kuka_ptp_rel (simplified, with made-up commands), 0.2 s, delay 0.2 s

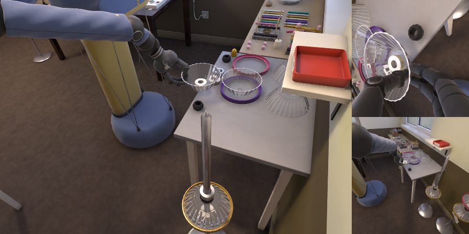R joints 93 65 -122 133 -34 -27 -82, 602 -231 848, 39 35 -85, -63 -57 -52, 0, tips 0 -10 175, 15 7 178, -15 8 177. Torso joints 725. Base. Camera 1082 -973 1500, -42 56 -71, 85 51 -10

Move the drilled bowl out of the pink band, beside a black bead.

PTP_REL {A1 -0.11, A2 -0.08, A3 0.01, A4 -0.09, A5 0.10, A6 -0.03, A7 -0.05}
